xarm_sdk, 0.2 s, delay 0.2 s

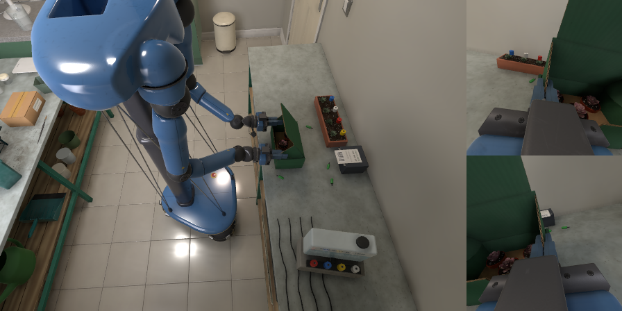R 488 -112 118, 100 -6 -6, -6 -100 -1, 6. L 495 89 121, 100 -1 -6, -1 -100 1, 7. Base. Camera 249 -732 1161, -1 52 -85, 100 -5 -4
right.set_servo_cartesian([487.8, -111.8, 118.2, -172.9, -86.2, -10.6])
right.set_gripper_position(58)
left.set_servo_cartesian([495.2, 88.8, 120.6, 170.5, -86.5, 9.0])
left.set_gripper_position(59)
base.move(0.0, 0.0, 0.0)

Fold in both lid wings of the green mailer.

right.set_servo_cartesian([486.5, -112.5, 113.9, -254.1, -89.9, 72.2])
right.set_gripper_position(33)
left.set_servo_cartesian([493.6, 91.1, 113.8, 89.6, -89.7, 88.5])
left.set_gripper_position(159)
base.move(-0.1, 0.1, 0.0)
